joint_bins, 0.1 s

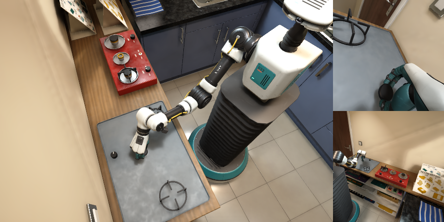R joints 40 -2 71 15 -78 -27, 633 -157 967, 0 0 -100, 87 49 0, 34, tips 14 21 124, 24 69 126, 6 70 125, -10 43 56, -22 41 51. Torso joints 442. Base. Camera 739 169 1975, -30 -38 -87, -78 63 0

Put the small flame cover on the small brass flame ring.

122 135 142 127 123 143 50 128 128 128 128 128 128 128 128 128 128 128 128 128 128 128 128 128 128 128
